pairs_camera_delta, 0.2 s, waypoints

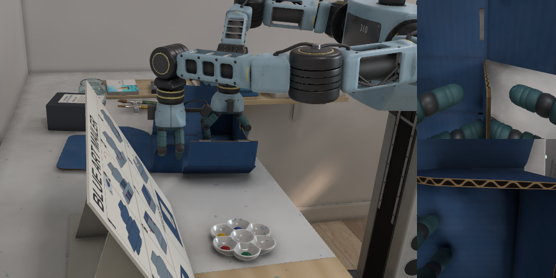R 44 1 1244, -5 93 37, 99 1 13, 79, tips 19 -51 130, 19 45 131, -19 41 131, -19 -43 129. L -88 41 1058, -4 92 38, 12 38 -92, 34, tips 19 25 109, 19 -25 109, -19 -7 112, -19 7 112. Base. Camera 486, 5 -92 -38

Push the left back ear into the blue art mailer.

R: position x=+2 y=+11 z=+6 rotation rx=+0.4 ry=+1.0 rz=-2.7 grip=-4 thumb thumb_x=+0 thumb_y=+4 thumb_z=+1 index index_x=+0 index_y=+1 index_z=+0 middle middle_x=+0 middle_y=+1 middle_z=+0 ring ring_x=+0 ring_y=+1 ring_z=+1 | L: position x=+6 y=-5 z=-1 rotation rx=+0.0 ry=+0.0 rz=-0.1 grip=-1 thumb thumb_x=+0 thumb_y=+0 thumb_z=+1 index index_x=+0 index_y=+0 index_z=+0 middle middle_x=+0 middle_y=+9 middle_z=-6 ring ring_x=+0 ring_y=-11 ring_z=-8 | base forward=+0 left=+0 turn_left=+0.0
